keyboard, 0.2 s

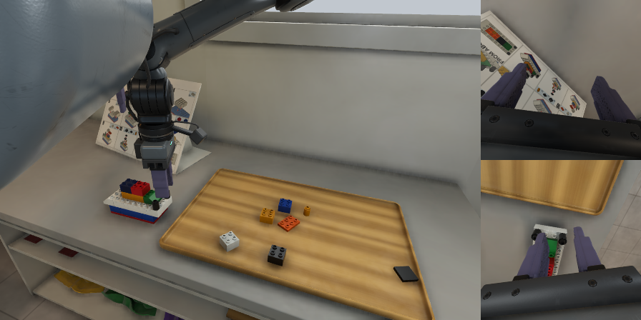R -165 341 500, 0 100 0, 6 0 -100, 37. L -392 242 752, 0 100 0, -99 0 -11, 94. Base. Camera 451, 1 47 88, 100 -2 0

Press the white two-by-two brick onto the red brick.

R> d37 f6 s18 q7 z3
